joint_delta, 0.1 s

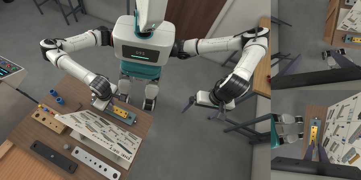R joints 113 30 -98 98 -65 92 -7, 422 -105 199, -8 2 -100, 96 -28 -8, 20. L joints -21 131 37 99 -52 92 -149, 407 330 298, 0 0 -100, 0 -100 0, 128. Torso joints 286. Base. Camera 678 58 910, -47 -6 -88, -19 98 4

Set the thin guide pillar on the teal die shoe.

R477422500463493471536480 L500499500501500499500500 B500500500
